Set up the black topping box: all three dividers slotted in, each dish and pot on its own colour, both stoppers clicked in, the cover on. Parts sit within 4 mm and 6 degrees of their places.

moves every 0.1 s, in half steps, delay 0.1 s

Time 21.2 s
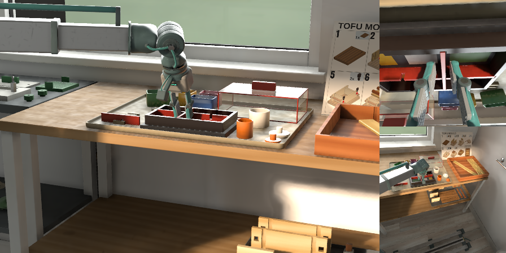C515 R495606665514592537407500536022e462552642

R498476500
R492456501498506502500
R484444504496514504508
R471444509494526505500
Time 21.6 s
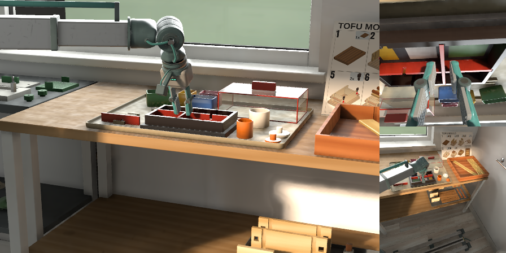C515 R494600666514592535408499539022e461547643

R457454514493538507500
R441474518491552509500
R430488521491564509500
R422496522491572507500
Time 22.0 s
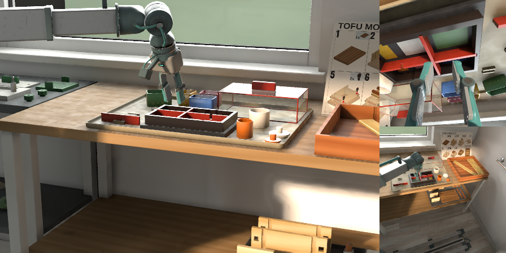C515 R486594668518595527421498561030e451541649

R418502524490576505500
R418504524492578503500
R418508526494580501500
R416510526496580498500
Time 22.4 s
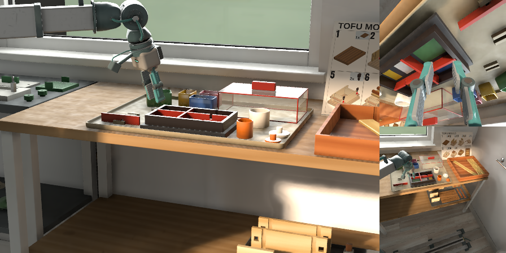C515 R473595672525596513453500588030e434541658

R416512524495580494500
R416514524497580492500
R418514524499578490500
R422514524501574488500
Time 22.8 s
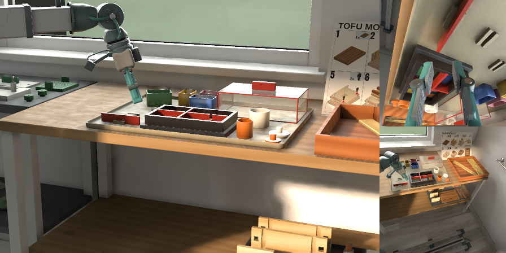C515 R459597676531595499496503600030e418543668

R428512521501568486500
R439512518501556486500
R453510515501544490500
R471508509501528492500
